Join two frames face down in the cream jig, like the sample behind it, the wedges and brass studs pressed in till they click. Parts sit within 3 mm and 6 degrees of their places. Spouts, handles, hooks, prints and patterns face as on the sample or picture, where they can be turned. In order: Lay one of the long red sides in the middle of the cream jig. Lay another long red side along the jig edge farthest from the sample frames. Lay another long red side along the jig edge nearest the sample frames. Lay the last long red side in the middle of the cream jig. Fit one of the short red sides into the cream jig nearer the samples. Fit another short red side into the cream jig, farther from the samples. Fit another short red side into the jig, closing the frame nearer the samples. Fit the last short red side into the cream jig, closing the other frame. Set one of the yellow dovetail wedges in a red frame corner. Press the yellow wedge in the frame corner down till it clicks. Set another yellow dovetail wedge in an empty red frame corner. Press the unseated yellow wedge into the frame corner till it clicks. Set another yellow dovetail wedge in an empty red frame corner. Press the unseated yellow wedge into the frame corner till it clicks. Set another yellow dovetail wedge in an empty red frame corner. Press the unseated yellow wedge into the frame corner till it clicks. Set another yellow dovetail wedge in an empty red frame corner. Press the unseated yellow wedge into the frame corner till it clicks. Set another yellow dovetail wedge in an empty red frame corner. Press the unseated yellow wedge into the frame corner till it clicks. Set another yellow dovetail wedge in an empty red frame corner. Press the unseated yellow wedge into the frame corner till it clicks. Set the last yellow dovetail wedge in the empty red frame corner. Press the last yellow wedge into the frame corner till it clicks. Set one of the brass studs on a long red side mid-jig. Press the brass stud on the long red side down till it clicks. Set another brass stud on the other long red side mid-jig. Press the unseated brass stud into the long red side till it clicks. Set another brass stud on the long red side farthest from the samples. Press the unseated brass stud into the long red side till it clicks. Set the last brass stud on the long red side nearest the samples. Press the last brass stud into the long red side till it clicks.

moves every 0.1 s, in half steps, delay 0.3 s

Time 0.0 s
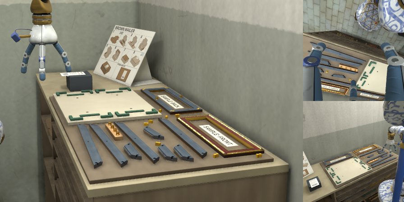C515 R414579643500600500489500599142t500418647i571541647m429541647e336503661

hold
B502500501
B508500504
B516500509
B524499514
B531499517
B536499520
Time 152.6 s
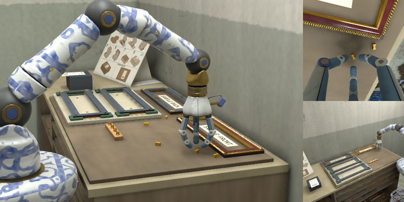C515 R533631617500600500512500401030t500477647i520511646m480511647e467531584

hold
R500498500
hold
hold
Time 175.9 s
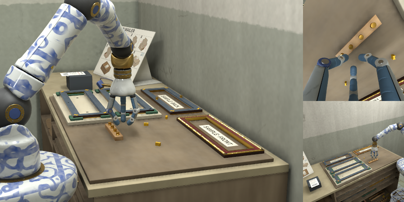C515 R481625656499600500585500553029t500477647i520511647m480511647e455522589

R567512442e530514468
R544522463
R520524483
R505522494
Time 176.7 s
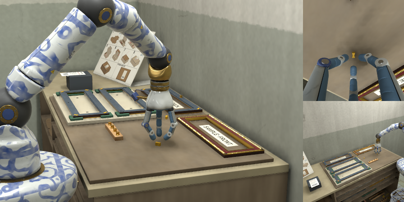C515 R505631635499600500585501552029t500477647i520511647m480511647e463526579

R500510500t500506500i495498500m505497500
R500520500
R500522500t500506500i495497500m505497500
R500514500t500506500i495497500m505497500
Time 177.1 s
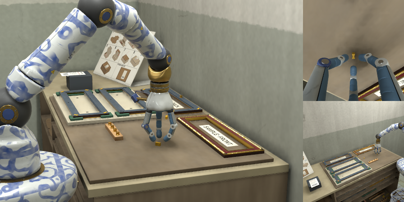C515 R505632635499600500585500552027t500479647i519511647m481511647e464526579

R500506500t500506500i495497500m505497500
Rt500506500i495497500m505497500
Rt500506500i495497500m505497500
Rt500506500i495497500m505497500
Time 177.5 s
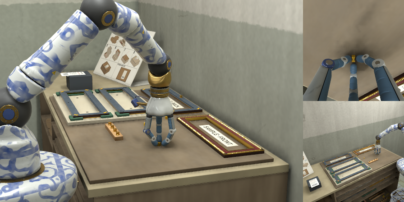C515 R505635635499600500585500552012t500487647i513508647m487507647e465528580

Rt500500499i499499499m505497499
Rt500503498i495497497m504498498
Rt500507496i491494494m507496495
Rt500509496i490494494m508495495
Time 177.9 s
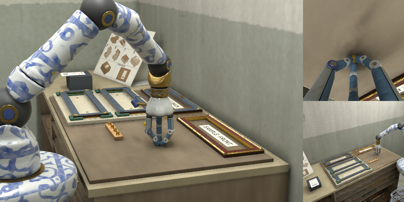C515 R505635635499600500585500552005t500491648i510506648m492505648e465528580

hold
Rt500506497i493495496m505497497
R500498500t500505498
R500488500
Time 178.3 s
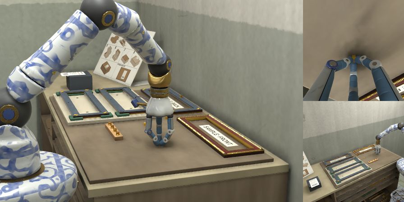C515 R505635635499600500585500552002t500492647i509506647m493504647e465528580

R500478500
R500466500
R500460506
R504466524
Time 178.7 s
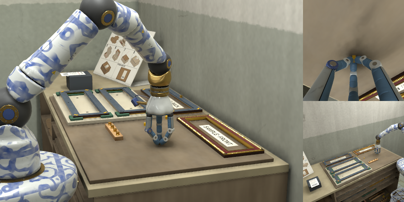C515 R505633635500600500585500552003t500492647i509506647m493504647e464527580

R509476549
R513488578t500506497i494494497
R515496601
R517500613
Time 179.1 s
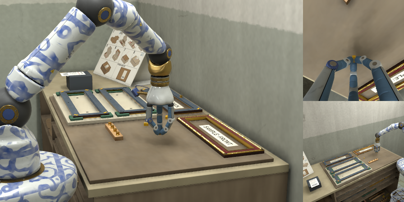C515 R506626641499600500585500552003t500492647i509506647m492504647e463527582

R517500613t500507496i492493495m506496496
R515502604501498498500i491493494m507496495
R512502591t500508496
R508500562
